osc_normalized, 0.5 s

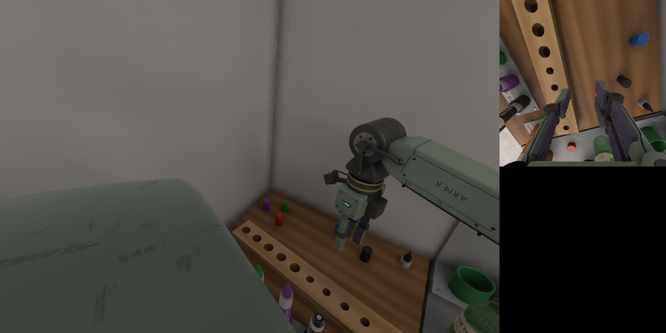R 569 314 941, 0 0 -100, 99 12 0, 38. Base. Camera 197 80 1364, 39 76 -52, 89 -46 0

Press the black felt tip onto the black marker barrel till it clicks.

[0.697, -0.224, -0.222, 0.000, 0.000, 0.000, 0.37, 0.000, 0.000, 0.000]
